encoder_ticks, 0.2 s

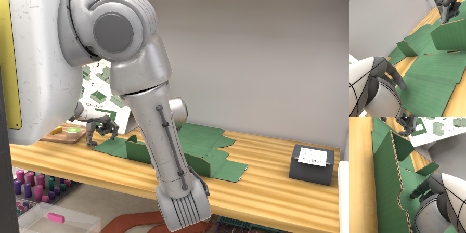R joints 6 18 -20 112 10 -69 -11, 573 -231 13, 19 -23 -96, 83 56 3, 74, tips 9 -11 133, 16 112 134, 6 47 80, -11 43 71. L joints 56 39 -93 88 8 -18 68, 650 23 10, 15 -17 -97, -64 74 -23, 32, tips 14 -17 122, 17 -83 124, 7 -47 80, -11 -44 72. Torso joints 829. Base. Camera -566 -444 540, 93 16 -31, 18 -98 3
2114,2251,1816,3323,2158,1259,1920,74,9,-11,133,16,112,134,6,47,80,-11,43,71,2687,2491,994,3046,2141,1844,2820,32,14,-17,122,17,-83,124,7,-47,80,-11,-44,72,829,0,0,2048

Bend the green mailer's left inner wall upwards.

2111,2251,1815,3304,2167,1269,1916,59,11,6,137,21,98,138,6,47,81,-11,43,71,2686,2486,996,3049,2141,1838,2822,31,15,-18,122,17,-83,124,7,-47,80,-11,-44,72,827,0,0,2048
